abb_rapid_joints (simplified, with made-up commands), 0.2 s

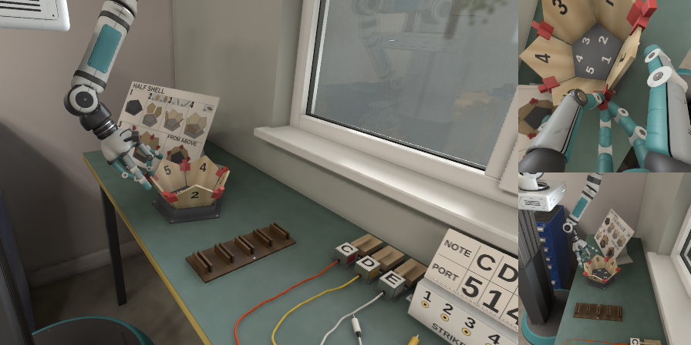R joints -30 84 132 -148 61 40, 318 17 91, 50 -24 -83, -69 46 -55, 4, tips 0 -14 147, 90 -29 145, 4 7 145, -3 7 144, -94 -31 144. Torso joints 985. Base. Camera 50 -833 486, 58 71 -40, 79 -60 7
MoveAbsJ [-30.1,83.7,131.9,-148.3,60.5,40.4], v10, fine, tool0;
g_MoveTo 3.8;
Set_thumb [0.0,-13.7,146.6];
Set_index [89.8,-29.1,145.0];
Set_middle [4.4,7.2,144.8];
Set_ring [-3.0,6.9,143.7];
Set_little [-93.9,-30.7,143.5];
Set_torso [985.0];
Set_base [0.0,0.0,0.0];

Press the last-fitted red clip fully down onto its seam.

MoveAbsJ [-29.6,82.2,132.0,-147.5,57.5,39.8], v30, fine, tool0;
g_MoveTo 13.6;
Set_thumb [0.0,15.2,126.0];
Set_index [89.5,-29.2,145.1];
Set_middle [-8.7,-11.9,127.6];
Set_ring [8.7,-10.9,128.2];
Set_little [-94.2,-30.9,143.2];
